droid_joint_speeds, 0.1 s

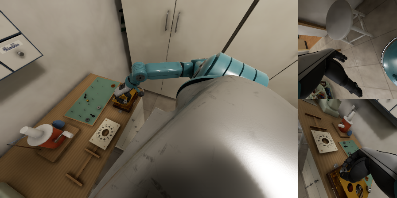R joints 15 60 -28 125 53 -57 6, 400 -243 867, -1 0 -100, 78 63 -1, 14, tips 15 29 124, 24 60 125, 6 58 125. L joints -17 37 -34 102 7 -83 80, 103 306 611, -63 -10 -77, -52 -68 51, 96, tips 15 12 123, 21 -106 124, 4 -106 125. Torso joints 319. Base. Camera 104 -59 1362, 31 -46 -83, -83 -56 0

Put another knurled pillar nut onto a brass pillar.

[0.00, -0.01, -0.01, -0.01, -0.01, 0.00, 0.00, 1.00, 0.000, 0.000, 0.000, 0.000, 0.000, 0.000, 0.000, 0.000, 0.000, 0.00, 0.00, 0.00, 0.00, 0.00, 0.00, 0.00, 0.00, 0.000, 0.000, 0.000, 0.000, 0.000, 0.000, 0.000, 0.000, 0.000, 0.000, 0.000, 0.000, 0.00]
